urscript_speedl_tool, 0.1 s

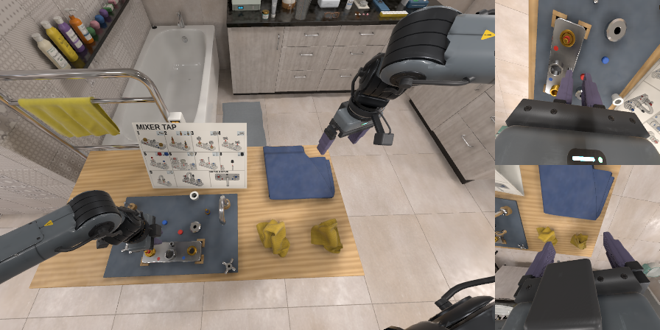R 255 431 310, 0 100 0, 94 0 35, 94. L -303 664 92, 0 100 1, -16 -1 99, 21. Base. Camera 1635, 0 87 49, 100 0 0

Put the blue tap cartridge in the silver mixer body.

speedl(in_tool([0.000, 0.000, 0.000, 0.00, 0.00, 0.00]), a=5) # right
rq_move(0) # right
speedl(in_tool([-0.219, 0.137, 0.012, 0.07, 0.03, 0.17]), a=5) # left
rq_move(178) # left
set_base([0.000, 0.000, 0.00])
